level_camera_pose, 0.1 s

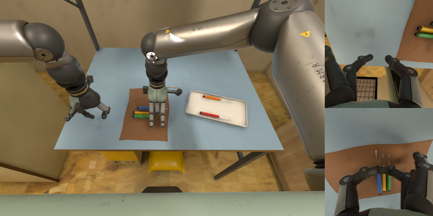R -16 550 375, 1 99 -11, -5 -11 -99, 0, tips 0 -9 128, 23 83 143, 0 5 130, -23 87 141. L -252 486 300, 0 100 0, 100 0 -1, 28, tips 0 24 145, 23 -103 129, 0 -22 147, -23 -103 129. Base. Camera 576, 0 82 57, 100 0 0
R496638344501599489495489401000t500500500i500500500m500500500r500500500 L437621325500600500600500499028t500500500i500500500m500500500r500500500 B500500500

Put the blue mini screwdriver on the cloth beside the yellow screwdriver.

R493641344501599489494489401000t500501499i500501500m500498498r500505497 Lm500500499
